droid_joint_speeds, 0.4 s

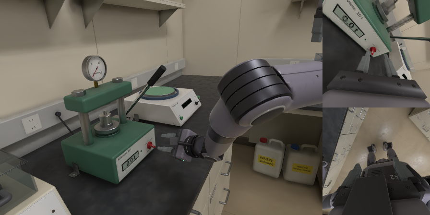R joints 137 4 -86 86 -43 98 -92, 278 32 1229, 0 0 -100, 0 -100 0, 94. L joints 58 102 -109 115 -40 -51 7, 369 594 901, 84 46 -28, 51 -49 71, 36. Torso joints 382. Camera -236 761 1274, 90 -25 -35, -28 -96 -6

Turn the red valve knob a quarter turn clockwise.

[0.00, 0.00, 0.00, 0.00, 0.00, 0.00, 0.00, 0.00, -0.01, -0.30, 0.00, -0.38, -0.02, 0.09, 0.14, 0.62, 0.000]
